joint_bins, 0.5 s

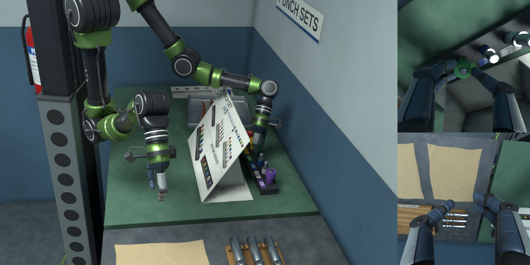R joints 44 -7 138 -15 -94 -162, 307 -479 1098, 0 0 -100, -37 93 0, 34, tips 0 -26 146, 12 25 147, -12 25 147. L joints -8 31 54 39 -92 79, 618 73 906, 0 1 -100, -31 -95 0, 23, tips 0 21 145, 12 -20 147, -12 -19 146. Torso joints 758. Base. Camera 453 -1310 1798, -5 85 -52, 100 8 4

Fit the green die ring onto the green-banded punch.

128 128 128 128 128 128 69 128 128 128 128 128 128 128 128 128 128 128 128 128 128 128 67 128 139 130 128 118 130 128 118 130 128 128 128 128
